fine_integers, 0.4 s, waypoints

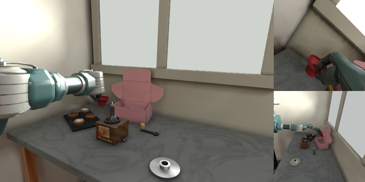R 738 165 84, 43 -3 -90, 90 -5 43, 0, tips 15 41 124, 24 55 125, 7 55 125, -10 42 56, -22 42 51. Base. Camera -106 -576 398, 87 44 -23, 46 -89 1
73805,16480,8391,20266,19087,4298,0,1477,4119,12407,2404,5471,12516,724,5515,12523,-1042,4214,5600,-2215,4221,5084,0,0,0

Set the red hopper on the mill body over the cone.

60967,11977,15683,22025,16314,3926,7,1729,6116,11581,2178,4506,12119,534,4484,11996,-1070,4239,5581,-2166,4182,5104,0,3,0
